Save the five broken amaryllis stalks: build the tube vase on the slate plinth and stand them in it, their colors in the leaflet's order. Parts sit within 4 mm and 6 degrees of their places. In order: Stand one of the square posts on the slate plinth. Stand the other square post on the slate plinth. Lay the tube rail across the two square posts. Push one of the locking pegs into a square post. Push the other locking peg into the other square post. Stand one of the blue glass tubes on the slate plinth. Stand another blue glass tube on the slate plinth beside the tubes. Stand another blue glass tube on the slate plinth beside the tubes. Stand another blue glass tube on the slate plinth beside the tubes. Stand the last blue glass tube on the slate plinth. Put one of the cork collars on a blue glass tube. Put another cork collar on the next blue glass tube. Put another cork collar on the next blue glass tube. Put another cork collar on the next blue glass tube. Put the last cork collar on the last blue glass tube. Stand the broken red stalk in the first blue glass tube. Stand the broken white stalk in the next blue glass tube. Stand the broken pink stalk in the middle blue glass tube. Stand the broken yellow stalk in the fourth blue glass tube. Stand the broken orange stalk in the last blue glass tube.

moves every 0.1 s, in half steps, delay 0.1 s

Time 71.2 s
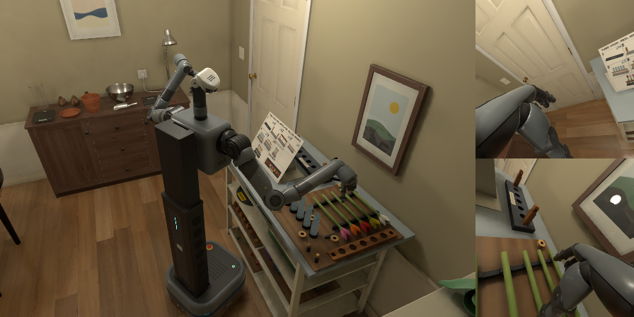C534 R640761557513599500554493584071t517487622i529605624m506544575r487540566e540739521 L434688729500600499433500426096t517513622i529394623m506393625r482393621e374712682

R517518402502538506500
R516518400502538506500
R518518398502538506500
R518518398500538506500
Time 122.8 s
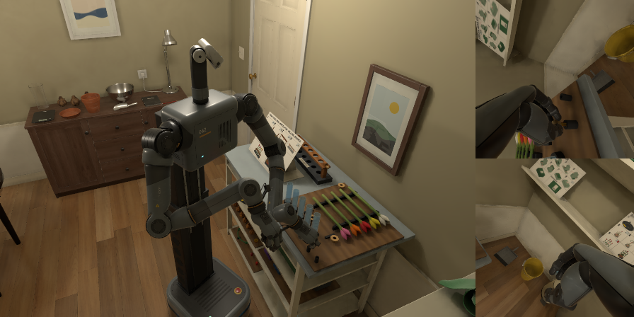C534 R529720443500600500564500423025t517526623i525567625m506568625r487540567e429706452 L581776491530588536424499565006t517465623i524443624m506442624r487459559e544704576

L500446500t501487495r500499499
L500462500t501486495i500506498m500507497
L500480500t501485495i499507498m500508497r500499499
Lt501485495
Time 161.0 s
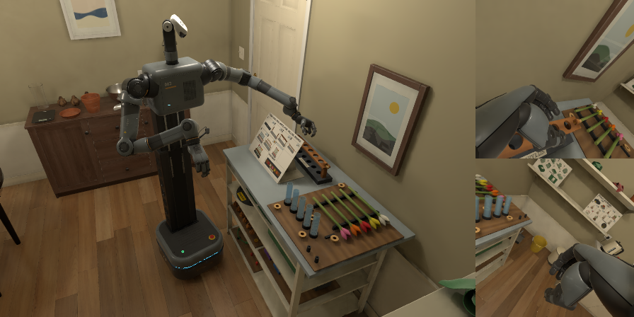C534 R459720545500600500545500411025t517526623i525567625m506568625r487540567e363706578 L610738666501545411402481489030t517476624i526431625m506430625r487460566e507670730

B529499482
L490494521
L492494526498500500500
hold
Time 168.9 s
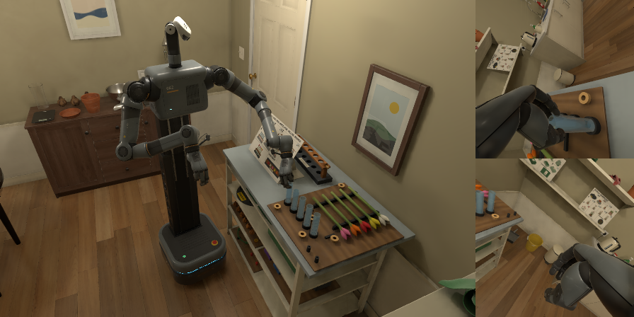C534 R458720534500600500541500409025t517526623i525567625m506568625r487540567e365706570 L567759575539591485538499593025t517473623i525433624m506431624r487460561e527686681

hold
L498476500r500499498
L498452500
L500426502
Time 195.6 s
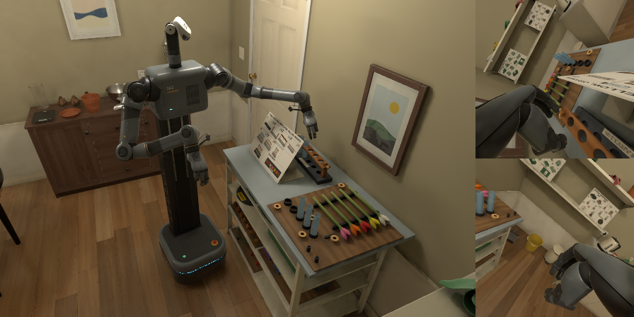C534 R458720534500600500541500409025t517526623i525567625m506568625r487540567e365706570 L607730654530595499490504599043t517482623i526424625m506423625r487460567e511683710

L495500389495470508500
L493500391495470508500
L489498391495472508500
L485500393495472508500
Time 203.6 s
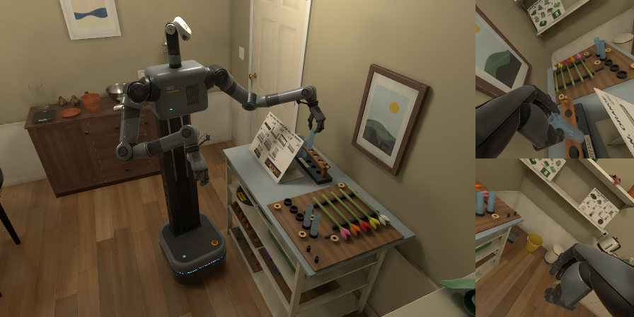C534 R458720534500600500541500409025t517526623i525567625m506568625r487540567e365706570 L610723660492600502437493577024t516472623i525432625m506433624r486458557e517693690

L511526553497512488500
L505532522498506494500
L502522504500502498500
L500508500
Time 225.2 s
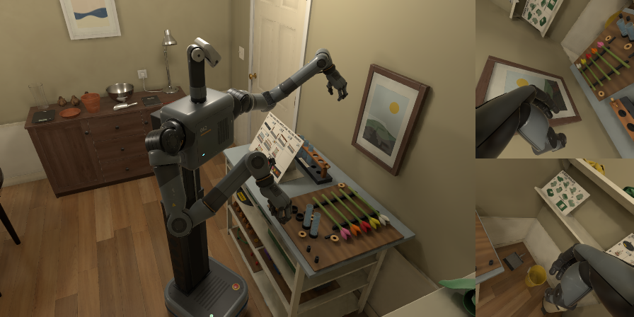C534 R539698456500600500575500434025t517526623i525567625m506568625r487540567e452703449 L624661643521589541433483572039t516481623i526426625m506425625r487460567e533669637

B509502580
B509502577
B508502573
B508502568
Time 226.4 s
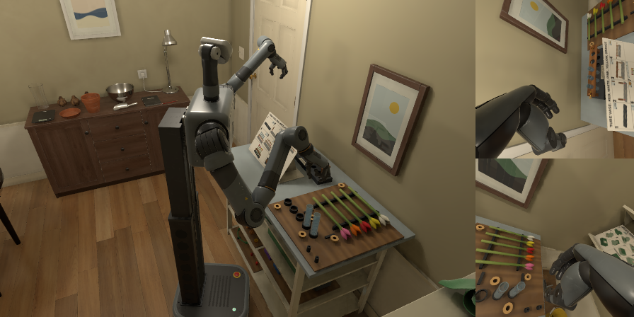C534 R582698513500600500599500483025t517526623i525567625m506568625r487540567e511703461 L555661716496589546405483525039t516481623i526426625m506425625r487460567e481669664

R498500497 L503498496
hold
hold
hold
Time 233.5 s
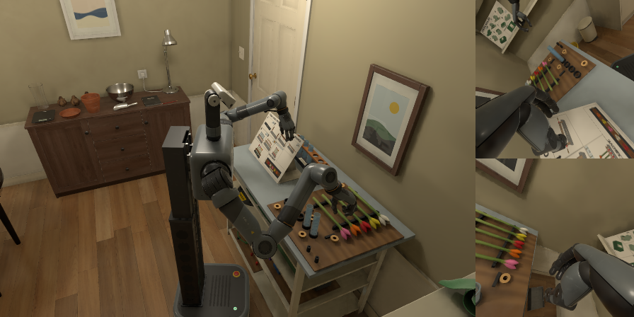C534 R605721484500600500600500497025t517526623i525567625m506568625r487540567e524735452 L566722634509595529458478588043t516483623i526424625m506423625r487460567e479710665

L519520394493534508500
L521520395493534508500
L521520395492534505500
L521520395492534505500
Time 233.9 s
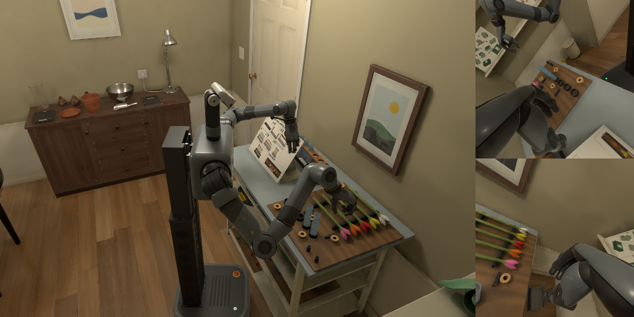C534 R605720484500600500600500497025t517526623i525567625m506568625r487540567e524735452 L570727611509597522484480597043t516483623i526424625m506423625r487460567e493705665

L519520394491532507500
L519520394491532507500
L522520393492532505500
L522520393492532505500
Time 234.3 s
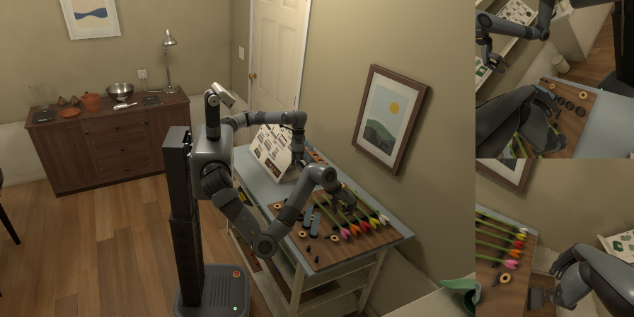C534 R605720484500600500600500497025t517526623i525567625m506568625r487540567e524735452 L574731588508599514509485598043t516483623i526424625m506423625r487460567e512708659

L522520393492532505500
L522520393492532505500
L521520395494530506500
L521520395494528506500
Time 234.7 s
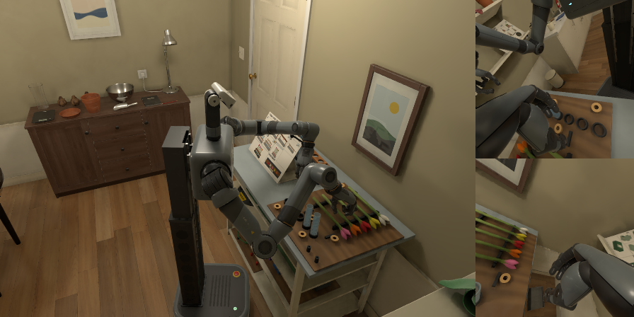C534 R605721484500600500600500497025t517526623i525567625m506568625r487540567e524735452 L579736565505600507533491594043t516483623i526424625m506423625r487460567e530714644

L519520394494528504500
L519522396494528504500
L519530407494524504500
L517538423495518502500
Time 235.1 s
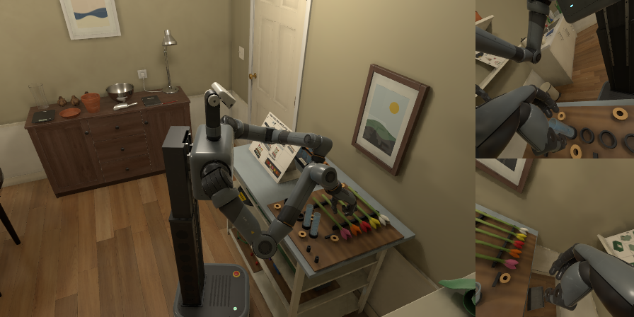C534 R605721484500600500600500497025t517526623i525567625m506568625r487540567e524735452 L583740542501600503553497585043t516483623i526424625m506423625r487460567e543716624

L511542453496512501500
L504538482
R499498502500498500500 L501524498
hold
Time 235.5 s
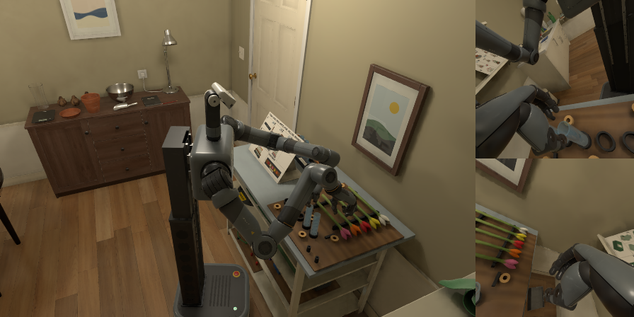C534 R605721484500600500600500497025t517526623i525567625m506568625r487540567e524735452 L585749531500600500561500579043t516483623i526424625m506423625r487460567e547717613

hold
hold
hold
hold
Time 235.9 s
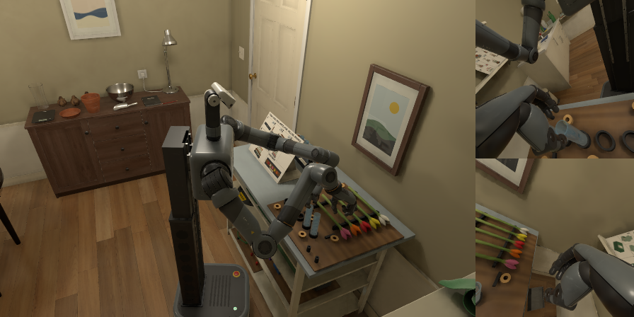C534 R605720484500600500600500498025t517526623i525567625m506568625r487540567e524735452 L585750531500600500561500580043t516483623i526424625m506423625r487460567e546718613

R499500502
hold
hold
hold
L500518500
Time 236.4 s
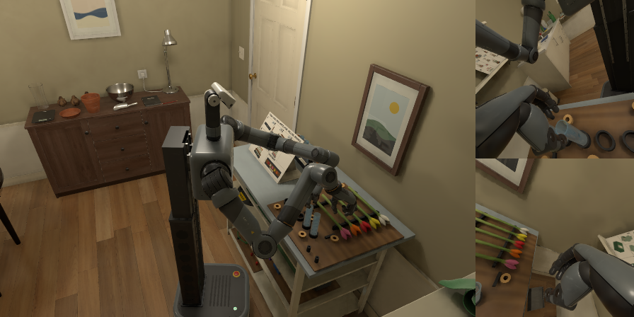C534 R605720484500600500600500498025t517526623i525567625m506568625r487540567e524735452 L585750531500600500561500580043t516483623i526424625m506423625r487460567e546718613

L503536499502500501500
L503540499
L500534500
L499520502
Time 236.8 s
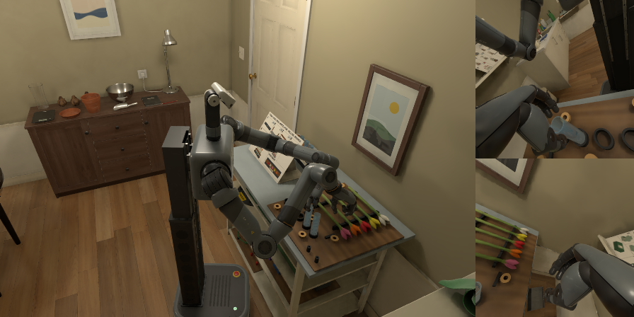C534 R605721484500600500600500498025t517526623i525567625m506568625r487540567e524735452 L586756531500600501561500580043t516483623i526424625m506423625r487460567e546720612

L500506500
hold
hold
Lt501497500i500503500m500503500
Lt501492500i499508500m500509500
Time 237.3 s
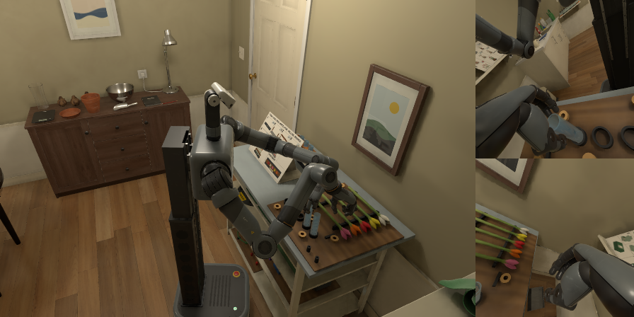C534 R605721484500600500600500498025t517526623i525567625m506568625r487540567e524735452 L586758531500600501561500580043t516483623i526424625m506423625r487460567e545721612

Lt500488500i499512500m500512500
Lt500492500i499508500m500508500
Li500502500m500502499r500500499
Lt501490497i500503498m500503497r500500497
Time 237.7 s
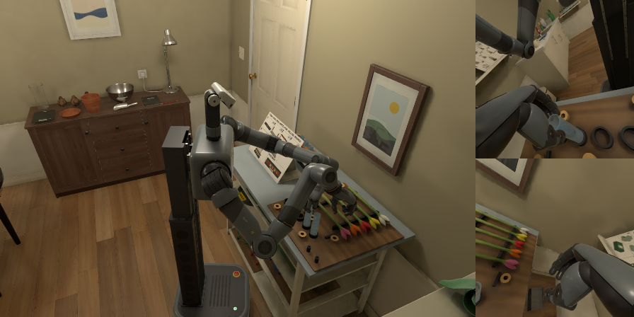C534 R605720484500600500600500498025t517526623i525567625m506568625r487540567e524735452 L586758531500600501561500580027t517475624i525433625m506432625r487460567e545720612

Lt502482495i500507498m500507497
Li499508498m500508497r500500497
Lt502483495i499510497m500510497r500500497
Lr500500497
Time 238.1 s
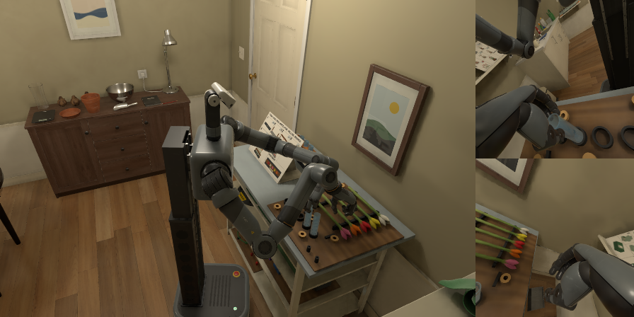C534 R605721484500600500600500498025t517526623i525567625m506568625r487540567e524735452 L586759531500600501561500580025t517473623i525432625m506432624r487460563e545721612

Lr500500497
Lt502482495i499509498r500500497
hold
L498496499r500499497
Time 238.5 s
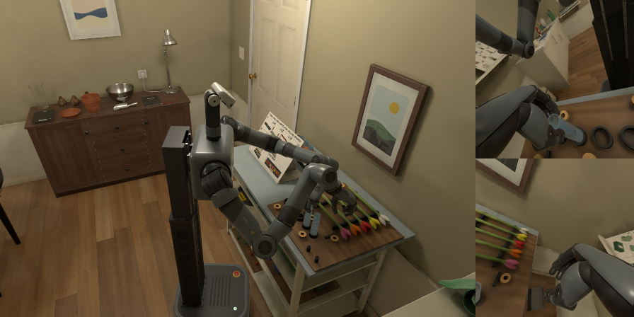C534 R605721484500600500600500498025t517526623i525567625m506568625r487540567e524735452 L586758531500600501561500580024t517473623i525433624m506433624r487460559e545721612

L498476499
L501452504500498500500
L507442528500492500500r500499499
L514444556500484500500
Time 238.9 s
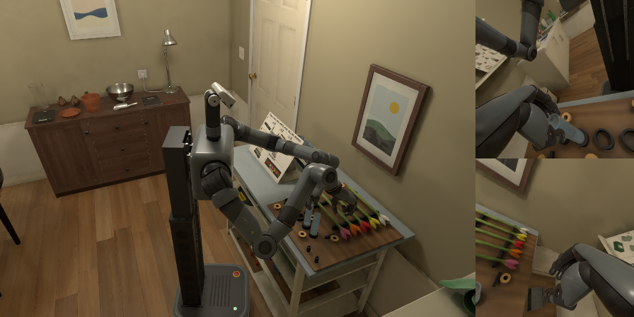C534 R605721484500600500600500498025t517526623i525567625m506568625r487540567e524735452 L586752531500600501560500580024t517473623i525433624m506433624r487459557e546719613

L521458584500478500500
L526472603500472500500
L529478608500470500500
L528480606500470500500e466484571
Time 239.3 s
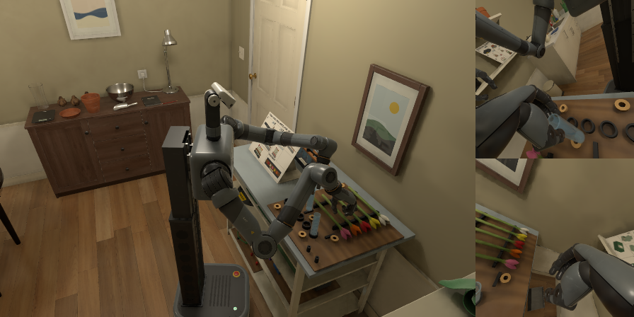C534 R605721484500600500600500498025t517526623i525567625m506568625r487540567e524735452 L591744550500600500544500590024t517473623i525433624m506433624r487458557e542717625

L528480606500470500500
L528478606499468502500
L528478606499468502500
L529478606502468501500
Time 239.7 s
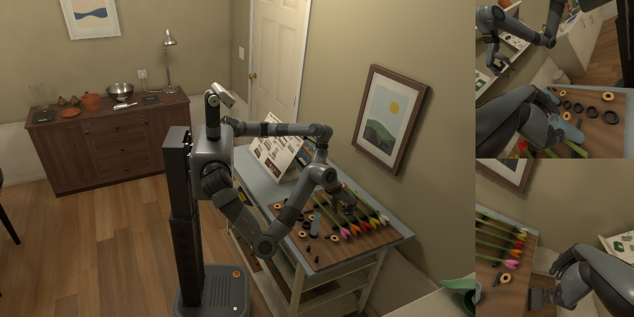C534 R605721484500600500600500498025t517526623i525567625m506568625r487540567e524735452 L597739573500600500522500598024t517473623i525433624m506433624r487458557e534714640

L529480608502468501500
L528478606500468500500
L528478606500468500500
L529478606500468500500
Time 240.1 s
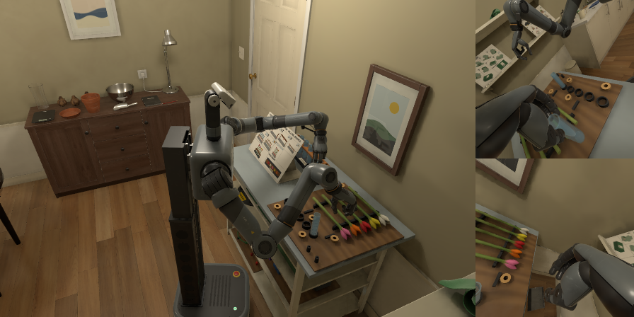C534 R605721484500600500600500498025t517526623i525567625m506568625r487540567e524735452 L603735597500600500498500600024t517473623i525433624m506433624r487458557e527710649

L529478606500468500500
L529478606503468499500
L527480608503468499500
L528478606500470500500e489472513
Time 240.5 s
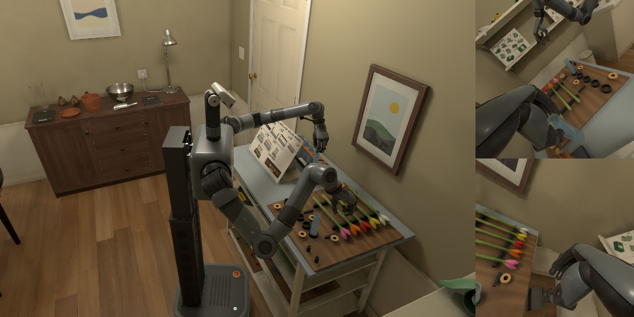C534 R605721484500600500600500498025t517526623i525567625m506568625r487540567e524735452 L609730620500600500474500596024t517473623i525433624m506433624r487458557e522706654

L528478606500470500500
L528478606503470499500
L528486599503472499500
L524496587500474500500
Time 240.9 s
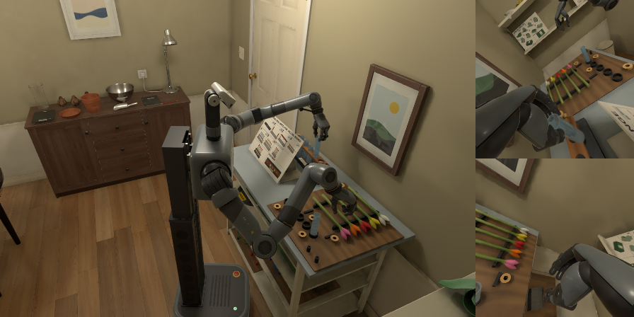C534 R605721484500600500600500498025t517526623i525567625m506568625r487540567e524735452 L615726643500600500453500588024t517473623i525433624m506433624r487458557e522700655

L516516557500484500500
L506528524503494499500
L502522505503498499500
L500508500
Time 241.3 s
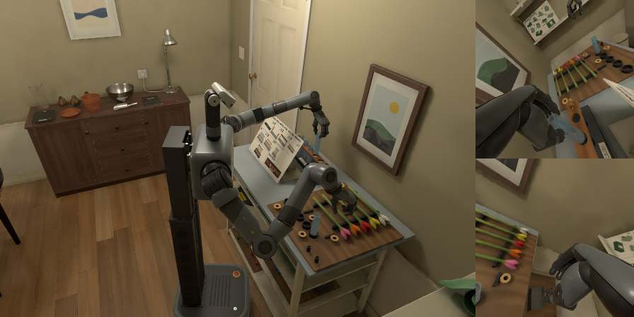C534 R605721484500600500600500498025t517526623i525567625m506568625r487540567e524735452 L618730654500600500444500583024t517473623i525433624m506433624r487458557e524699654

hold
hold
hold
hold
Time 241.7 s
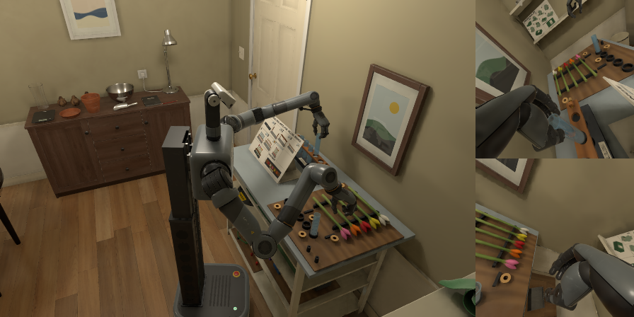C534 R605721484500600500600500498025t517526623i525567625m506568625r487540567e524735452 L618730654500600500444500583024t517473623i525433624m506433624r487458557e523699654

hold
L498504499
L498510499499500502500
L501510498
L501506498
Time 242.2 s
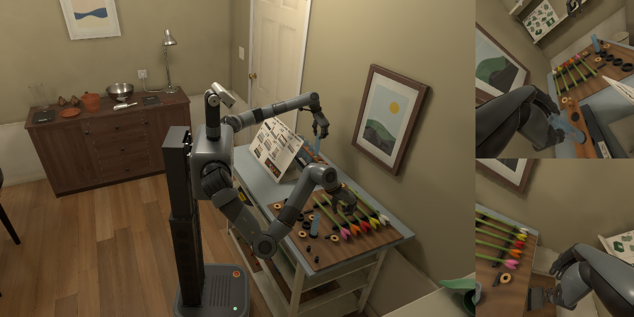C534 R605720484500600500600500498025t517526623i525567625m506568625r487540567e524735452 L618731654500600500444500583024t517473623i525433624m506433624r487458557e523700654

L501504498
L500506500
L500508500
L500508500
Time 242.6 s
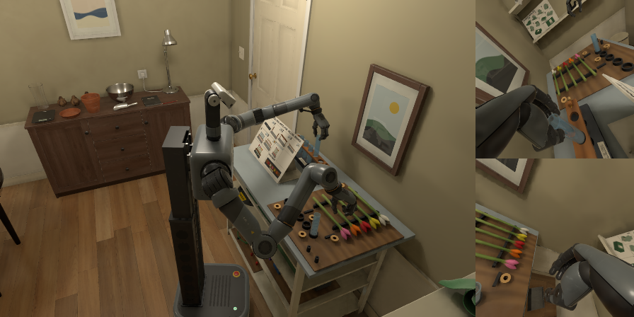C534 R605721484500600500600500498025t517526623i525567625m506568625r487540567e524735452 L618733653499600500444500583024t517473623i525433624m506433624r487458557e524700654

L498506499
L498506499
hold
hold
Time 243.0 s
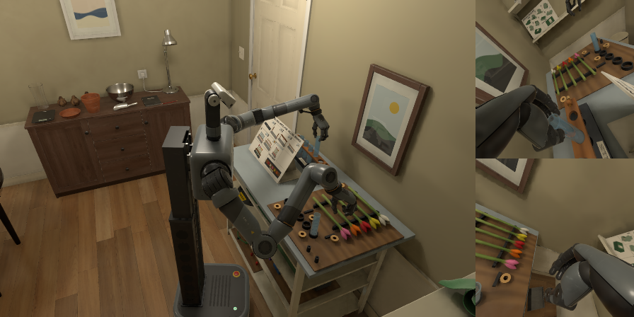C534 R605721484500600500600500498025t517526623i525567625m506568625r487540567e524735452 L618734653499600500444500583024t517473623i525433624m506433624r487458557e523701654

Lm500508498r500499500
hold
hold
L500524500
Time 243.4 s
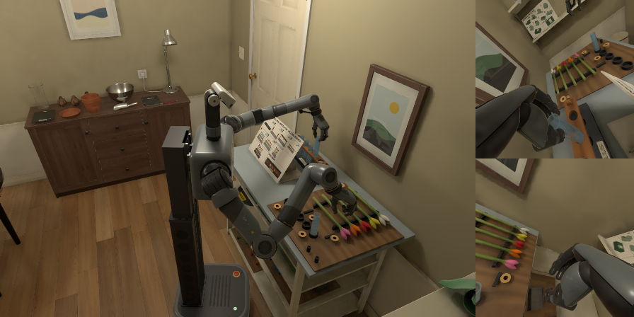C534 R605721484500600500600500498025t517526623i525567625m506568625r487540567e524735452 L618735653499600500444500583024t517473623i525433624m506432625r486457556e523701654

L500550500
L500568500
L500570500
L498560499
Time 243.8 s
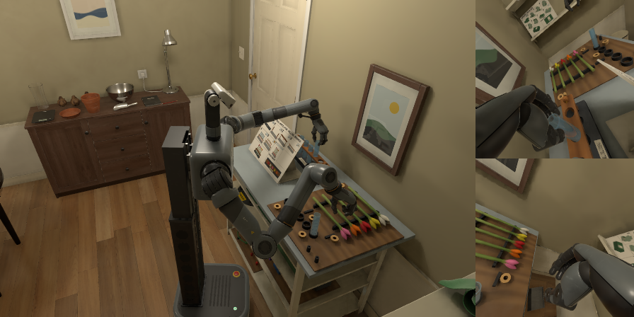C534 R605720484500600500600500498025t517526623i525567625m506568625r487540567e524735452 L618744653499600500444500583024t517473623i525433624m506432625r486457557e523705653

L498542499
L498530499
L498528499
L500528500
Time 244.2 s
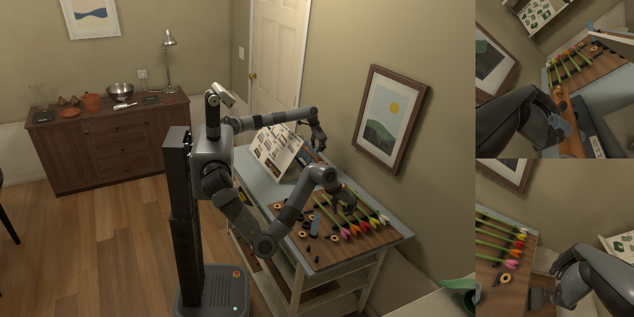C534 R605720484500600500600500498025t517526623i525567625m506568625r487540567e524735452 L618754653499600500444500583024t517473623i525433624m506432625r486457557e522709652

L500526500
L500516500
hold
hold
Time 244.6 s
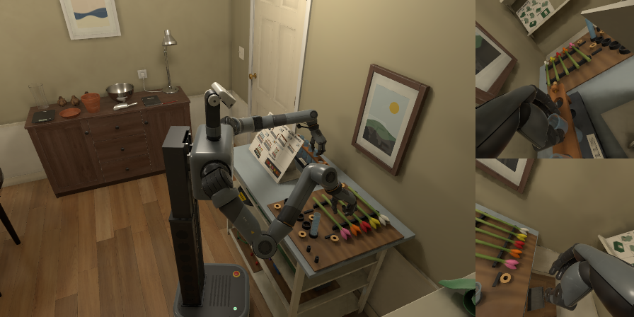C534 R605721484500600500600500498025t517526623i525567625m506568625r487540567e524735452 L618759653499600500444500583024t517473623i525433624m506432625r486457557e523711651

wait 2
Lt502491498i500505499m500505499
Lt499500500i500501500m500501500
Lt500501500i500499500m500499500
Lt500501500i500498500m500498500
Lt500501500i500497500m500497500
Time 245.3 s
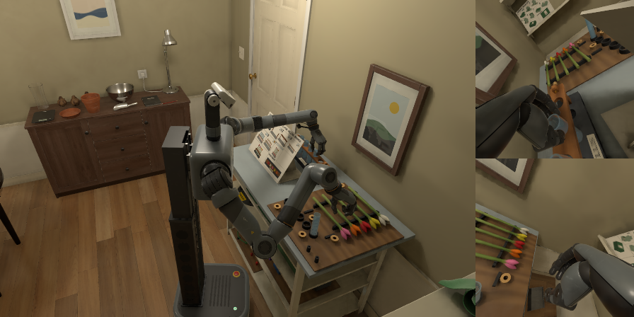C534 R605720484500600500600500498025t517526623i525567625m506568625r487540567e524735452 L618759653499600500444500583028t516475623i525432625m506431625r486457557e523711651

Lt500502500i500497500m500497500
Lt500505500i500495500m500495500r500502504
Lr500503506
Lr500502507
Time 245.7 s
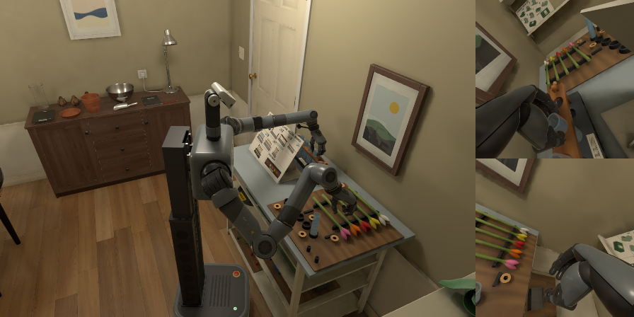C534 R605721484500600500600500498025t517526623i525567625m506568625r487540567e524735452 L618760653499600500444500583035t516478623i526427625m506427625r487458558e523711651

Lt500502500r500501506
Lr500500504
hold
L500490500r500500501e498490506
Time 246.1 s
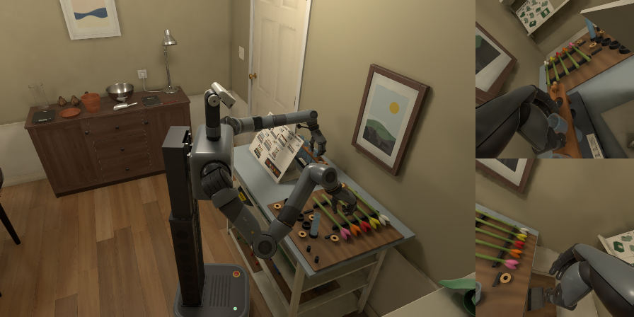C534 R605720484500600500600500498025t517526623i525567625m506568625r487540567e524735452 L618760653499600500444500583039t516481623i526426625m506425625r487460566e523711651

L500472500r500500501
L500460500
L498462499
L498472499
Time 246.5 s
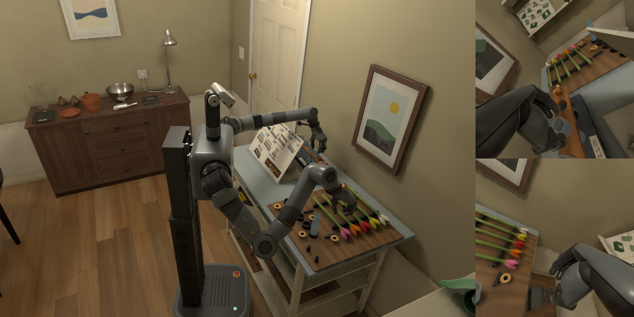C534 R605720484500600500600500498025t517526623i525567625m506568625r487540567e524735452 L618754653499600500444500583039t516481623i526426625m506425625r487460567e522708653

hold
L500496500
hold
hold
R490514481 L500478494502500501500t500502500i500498500m500498499
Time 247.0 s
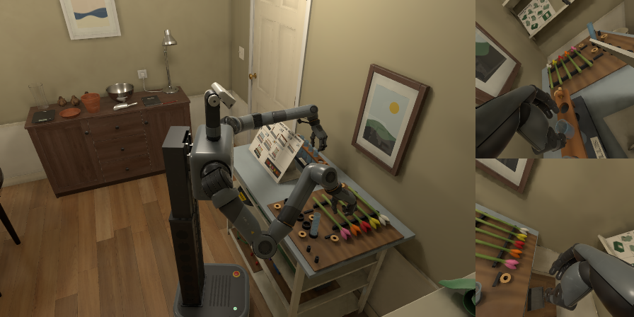C534 R605721484500600500600500498025t517526623i525567625m506568625r487540567e524735452 L618751653499600500444500583039t516481623i526426625m506425625r487460567e522707653

R480532461 L501456479503498503500
R471548440 L505452444509496510500m500499500
R463558427 L509464410518496515500
R462562422 L513480390521494518500
